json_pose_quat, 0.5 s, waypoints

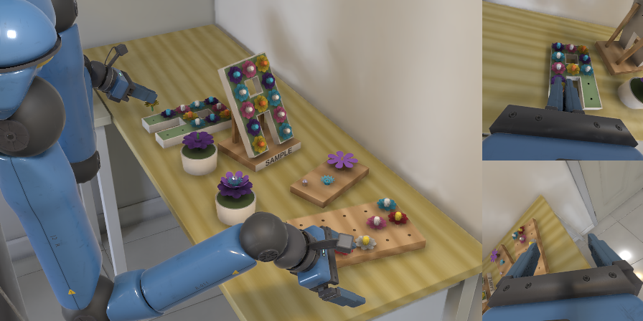R 568 -229 129, 74 18 -65, -11 -92 -38, 94. L 258 571 99, 80 19 -56, 23 -97 0, 8. Base. Camera 252 -1011 922, 13 82 -55, 98 -17 -2
{"right": {"position": [0.568, -0.229, 0.129], "rotation": [0.155, -0.900, 0.129, -0.387], "gripper": 0.094}, "left": {"position": [0.258, 0.571, 0.099], "rotation": [0.056, -0.879, -0.102, -0.463], "gripper": 0.008}, "base": [0.000, 0.000, 0.000]}

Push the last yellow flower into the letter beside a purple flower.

{"right": {"position": [0.569, -0.229, 0.130], "rotation": [0.153, -0.901, 0.129, -0.385]}, "left": {"position": [0.259, 0.571, 0.074], "gripper": 0.009}}
